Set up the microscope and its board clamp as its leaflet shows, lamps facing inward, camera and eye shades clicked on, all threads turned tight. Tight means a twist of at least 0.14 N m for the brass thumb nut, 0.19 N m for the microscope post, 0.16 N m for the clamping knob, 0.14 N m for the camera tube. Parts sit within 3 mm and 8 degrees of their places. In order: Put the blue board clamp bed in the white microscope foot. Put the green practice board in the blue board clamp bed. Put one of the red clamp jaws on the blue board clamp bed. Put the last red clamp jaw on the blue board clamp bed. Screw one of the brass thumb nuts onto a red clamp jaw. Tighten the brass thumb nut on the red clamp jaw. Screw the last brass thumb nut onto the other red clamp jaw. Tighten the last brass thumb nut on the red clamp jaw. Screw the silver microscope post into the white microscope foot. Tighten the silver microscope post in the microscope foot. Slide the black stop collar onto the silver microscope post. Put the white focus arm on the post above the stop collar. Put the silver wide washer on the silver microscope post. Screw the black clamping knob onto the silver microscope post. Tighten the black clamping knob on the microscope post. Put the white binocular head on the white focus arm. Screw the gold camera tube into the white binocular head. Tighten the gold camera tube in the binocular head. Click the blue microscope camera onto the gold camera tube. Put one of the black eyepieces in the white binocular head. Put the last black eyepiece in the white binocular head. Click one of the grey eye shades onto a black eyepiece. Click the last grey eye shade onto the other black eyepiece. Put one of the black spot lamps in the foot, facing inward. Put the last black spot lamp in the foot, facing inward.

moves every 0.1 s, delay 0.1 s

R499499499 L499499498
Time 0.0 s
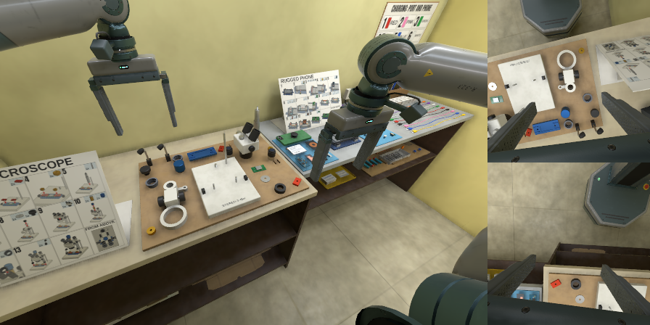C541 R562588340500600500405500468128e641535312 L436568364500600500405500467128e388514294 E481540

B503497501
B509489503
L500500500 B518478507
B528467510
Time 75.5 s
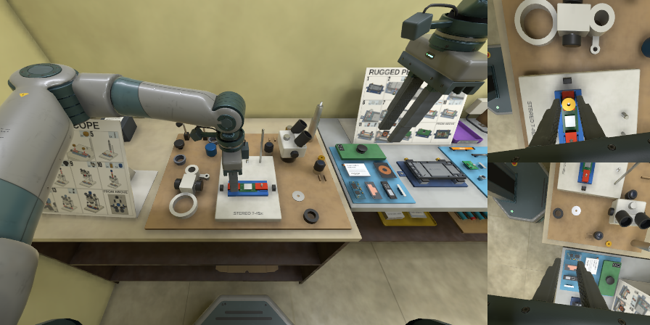C548 R582570331500600500500500600032e649521283 L493627338500600500473500596032e408549335 E500548

L500500499500427500500
L500499499500428500500
L500498499500428500500
L499499499500427500500
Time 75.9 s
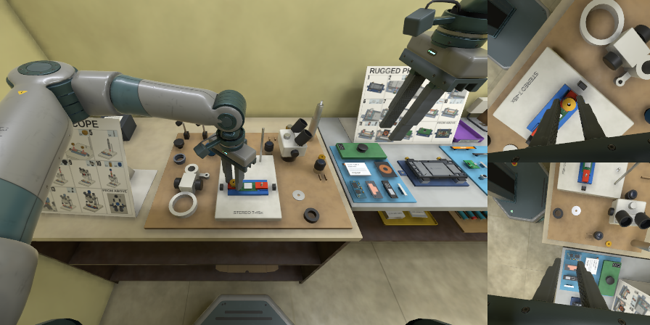C548 R582569331500600500500500600032e649521283 L493626338500600500413500549032e409547335 E500548

L499500499500427500500e500501501
L499500499500427500500
L499499499500427499500
L499500499500427499500e499501499
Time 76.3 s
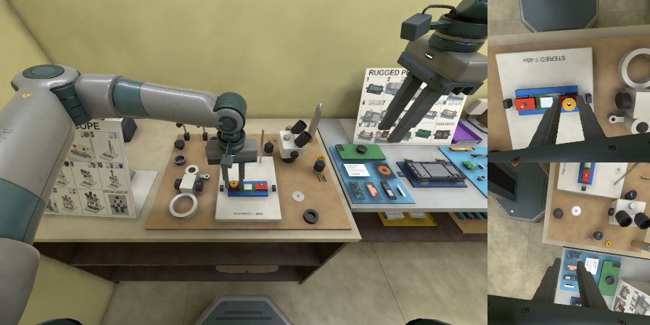C548 R582571331500600500500500600032e649522283 L493629338500600500407500464032e409550335 E500548

L499499499500431499500
L499499499500449500500
L499498499500470500500
hold
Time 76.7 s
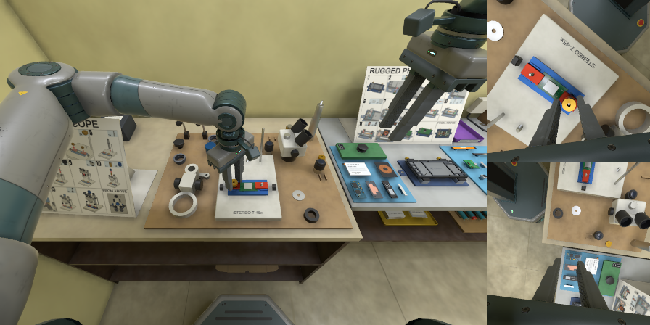C548 R582569331500600500500500600032e649521283 L493626338500600500438500421032e409547335 E500548

hold
hold
hold
L500499499500500500479
hold
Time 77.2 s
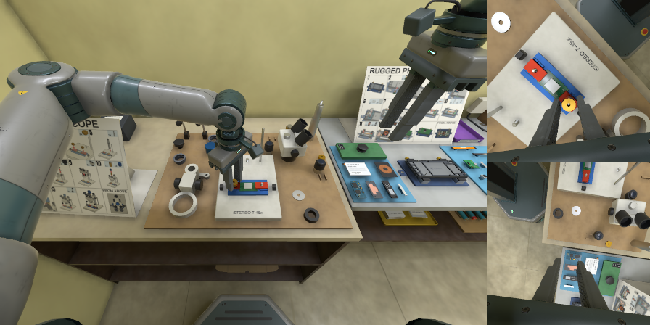C548 R582569331500600500500500600032e649521283 L493626338500600500440500420032e409547335 E500548

hold
hold
L499499499500504500500
L499499499500523500500
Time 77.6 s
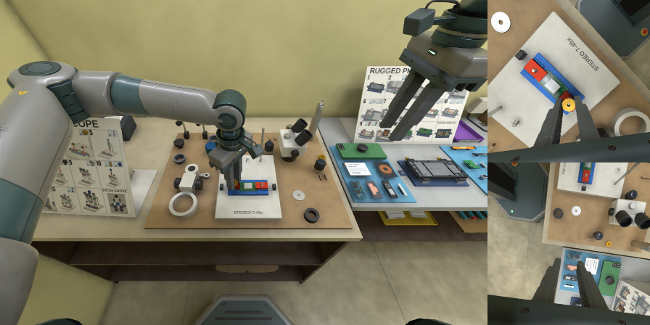C548 R582569331500600500500500600032e649521283 L493626338500600500438500421023e409547335 E500548

L499499499500545500500
L499499499500563500500
L499499499500572500500e499501500
L500499499500575500500
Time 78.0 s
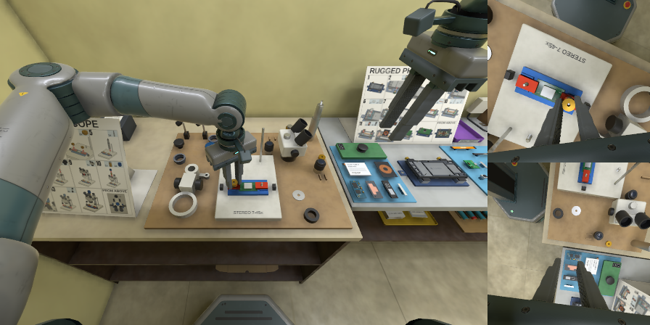C548 R582569331500600500500500600032e649521283 L493626338500600500407500464023e409548335 E500548

L500499499500576500500
L500499499500577500500e500498500
L500499499500577500500
L500499499500577500500
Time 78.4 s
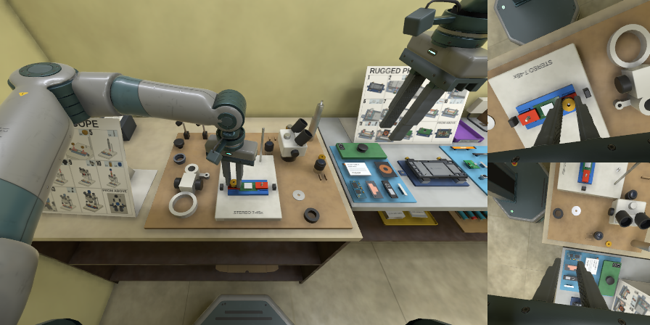C548 R582568331500600500500500600032e649520283 L493626338500600500410500544023e409547335 E500548

L500499499500576500500
L500499499500576500500e499500500
L500499499500576500500
L500499499500577500500
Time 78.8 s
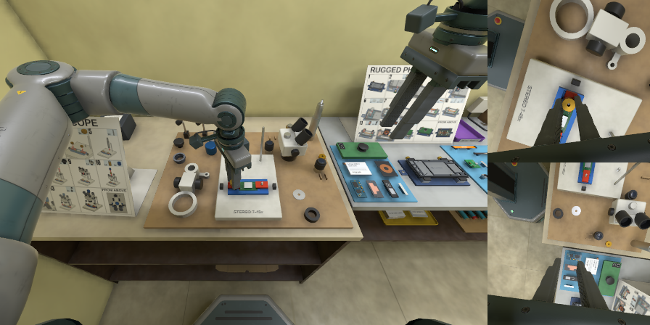C548 R582568331500600500500500600032e649520283 L493625338500600500471500596023e409547335 E500548

L500499499500577500500
L500499499500577500500e501500501
L500499499500576500500
L500499499500576500500
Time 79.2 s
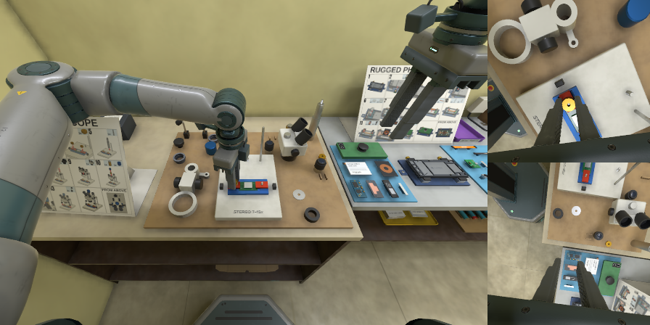C548 R582570331500600500500500600032e649521283 L493627338500600500559500581023e409549335 E500548

L500499499500576500500
L500499499500577500500
L500499499500577500500
L500499499500577500500e501500500
